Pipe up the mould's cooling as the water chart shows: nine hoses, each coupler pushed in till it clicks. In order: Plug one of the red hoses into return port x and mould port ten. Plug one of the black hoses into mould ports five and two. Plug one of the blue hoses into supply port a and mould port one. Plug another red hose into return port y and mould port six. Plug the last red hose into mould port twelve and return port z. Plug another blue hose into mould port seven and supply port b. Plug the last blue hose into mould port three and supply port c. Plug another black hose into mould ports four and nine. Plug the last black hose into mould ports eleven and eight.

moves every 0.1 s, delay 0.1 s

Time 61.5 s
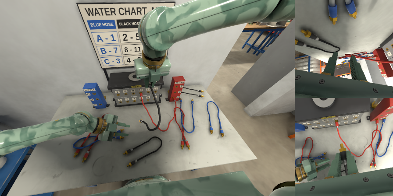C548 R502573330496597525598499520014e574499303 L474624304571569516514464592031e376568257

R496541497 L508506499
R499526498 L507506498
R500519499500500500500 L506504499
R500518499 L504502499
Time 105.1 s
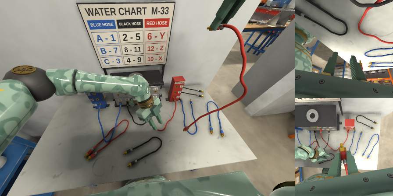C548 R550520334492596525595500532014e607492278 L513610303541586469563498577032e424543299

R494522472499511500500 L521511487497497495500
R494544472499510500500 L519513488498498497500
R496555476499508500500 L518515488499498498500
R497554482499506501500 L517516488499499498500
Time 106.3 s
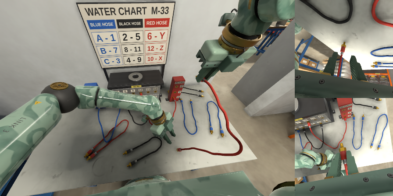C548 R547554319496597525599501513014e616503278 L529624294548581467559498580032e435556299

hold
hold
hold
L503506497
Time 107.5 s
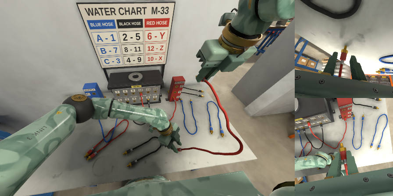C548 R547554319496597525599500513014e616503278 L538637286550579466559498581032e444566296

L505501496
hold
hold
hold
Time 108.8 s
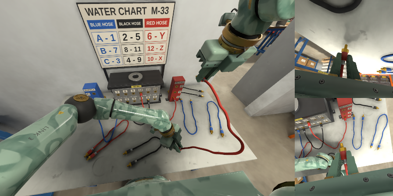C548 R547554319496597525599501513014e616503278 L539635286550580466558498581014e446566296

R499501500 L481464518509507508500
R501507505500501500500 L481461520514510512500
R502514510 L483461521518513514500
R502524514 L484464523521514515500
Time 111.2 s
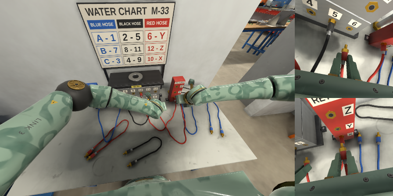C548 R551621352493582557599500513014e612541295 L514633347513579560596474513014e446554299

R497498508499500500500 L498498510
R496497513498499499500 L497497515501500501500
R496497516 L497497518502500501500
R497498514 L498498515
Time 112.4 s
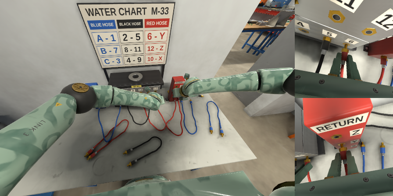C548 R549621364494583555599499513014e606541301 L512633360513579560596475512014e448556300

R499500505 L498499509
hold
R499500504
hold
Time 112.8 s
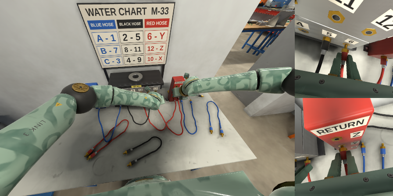C548 R548621364494583555599499513014e605541302 L513633360513579560596475512014e448556299

hold
L498498505e502497501
L499498501
L499499500
hold
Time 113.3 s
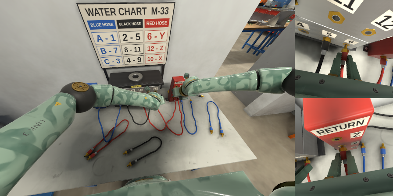C548 R548621364494583555599499513014e605541301 L512633359513578561596475512014e448555299

L500500499
hold
hold
hold
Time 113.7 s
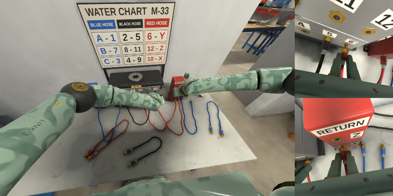C548 R548621364494584555599499513014e605541301 L512633359512578562596475512014e448555299

L499500502
L499500503
L500500504
L500500504
L499500504
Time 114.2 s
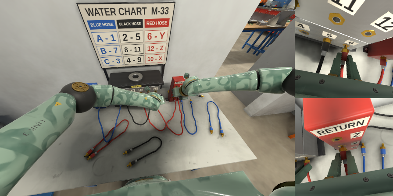C548 R548621364494584555599499513014e605541301 L512633360512578562596475512014e448555299

hold
hold
L500500503
L499501503
hold
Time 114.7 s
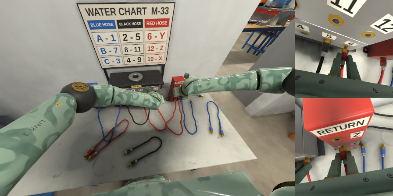C548 R548621364494583555599499513014e605541301 L512633360512578561596475512014e448555299

L499499504
hold
L499499505
hold
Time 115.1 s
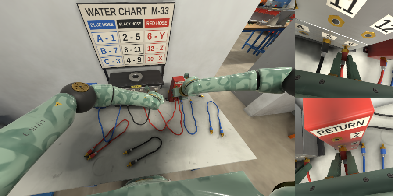C548 R548621364494583555599499513014e605541301 L512633360513578561596475512014e448555299

L499499504501500501500
hold
L499500503
L499500504500500500500
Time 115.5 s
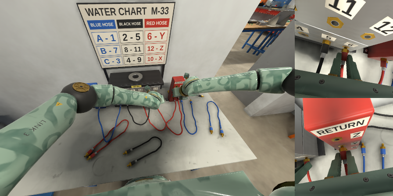C548 R548621364494583555599499513014e605541301 L512633361512578561596476512014e449555299

L499500505499500500500
L498500506
L498500507
L498500507500500500500
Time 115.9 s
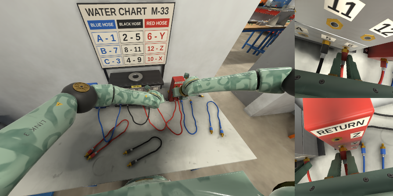C548 R548621364494583555599499513014e605541301 L512633361512579560596476513014e449555299

L498500508
L497500509
L497500509500500500500
L497500510
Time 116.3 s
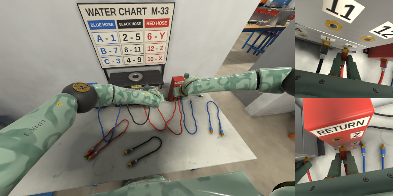C548 R548621365494583555599499513014e605541302 L512633362513580558596476513014e449555299

L496500510500499501500
L496500510500499501500
L496500510500499501500
L496501510500500500500
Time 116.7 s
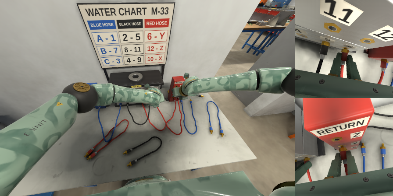C548 R548621365494583555599499513014e605541302 L512633362512582556596476513014e450555299

L496501510500500500500
L496501508499500500500
hold
L496502509499499500500
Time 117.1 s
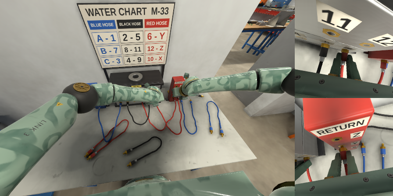C548 R548621365494583555599499513014e605541302 L512633363513583554596476513014e450555299

hold
L496501510500500500500
L496501510500500501500
L496501510500500501500
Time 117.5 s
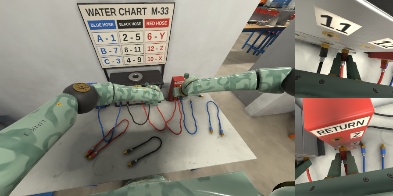C548 R548621365494583555599499513014e605541302 L512633363514585551596476513014e450556299

L496501510500500500500
L496501510500500500500
hold
hold
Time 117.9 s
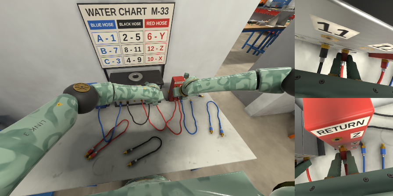C548 R548621365494583555599499513014e605541302 L512633363514586548597477513014e450556299

R500501502500500500500 L500501501500500500500
hold
hold
hold
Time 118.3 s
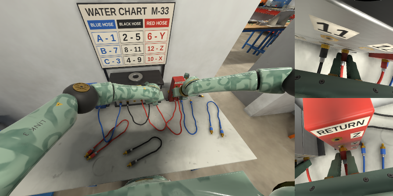C548 R549621364494583555599499513014e606541301 L512633362514586548597477513014e450556299

hold
R499501506 L498500508508498500500
R498501509 L498499513515497500500
R498501512 L498498517513497500500
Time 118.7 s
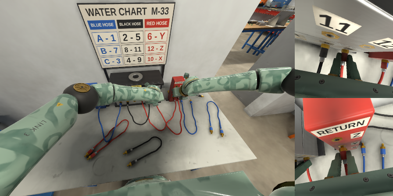C548 R548621365494584554599499513014e605541302 L512633363513583554596477512014e450556300

R498501515 L497498519
hold
L498499517504500499500
hold
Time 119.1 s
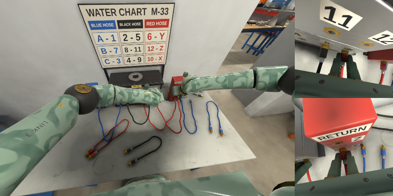C548 R548621367494584554599499513014e604541304 L512633364512580558596476513014e450557300

hold
R500500504501500500500 L499500509502500500500
R501500499500500500512 L499501502500500500510
R501500498 L499501500500500500507
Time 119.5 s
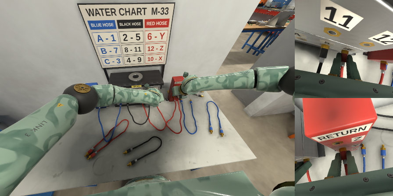C548 R548621366494584554599498513020e604541302 L512632363513580558596476512015e450556299

hold
hold
R500497498 L500497498
R500487498 L497487498e494487503
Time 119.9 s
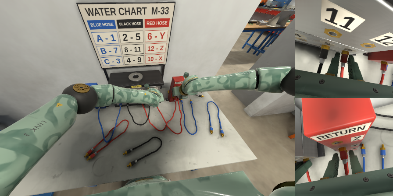C548 R549621365494584554599499513026e605540302 L512633363513580558596476512021e449556299

R498474495500501500503 L493474495500501500500e485476506
R489464484496504500500 L485460490499506500500e470465507
R477464472492508500500 L477452484498512501500
R462475461486513500500e471472516 L467454479497522501500
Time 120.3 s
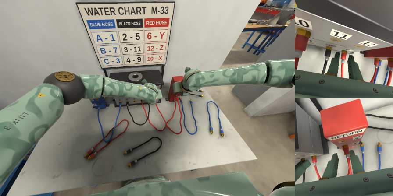C548 R546610361496586551600499509029e606535300 L507620360516581557597476507021e442547301

R453488455481517500500e455473523 L460463474496532502500
R455493459479520501500 L457475473495538503500
R463493468480520502503 L458485473495539504500
R472494478484517503500 L460491473496541504500e445508478
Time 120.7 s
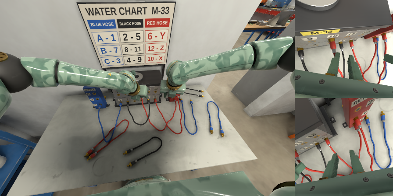C548 R529604345505596529599500484030e592525307 L492607349535585541591479465021e418533297

R480498484488512503500 L458496471497543504500e450522477
R488500491493507503500 L457499469498545505500
L459500469499546505500
R500500499 L463500469500547504500
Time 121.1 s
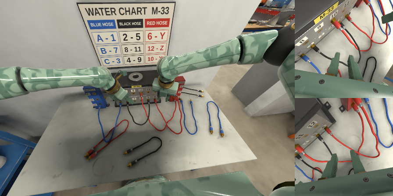C548 R522604339504599514595500469032e583522310 L474606337545589512556483419021e397538288

L465500468501548502500
L467500467502548500500
L470500467503547499500
L474501466502548498500e494502495
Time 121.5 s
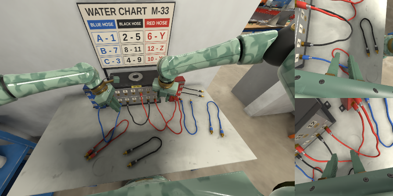C548 R522604339504599514595500469032e583523310 L460606324541590485493486401021e389543282

L476500467501548497500
L478500467500548496500
L480500467500548495500
L480501466498548495500
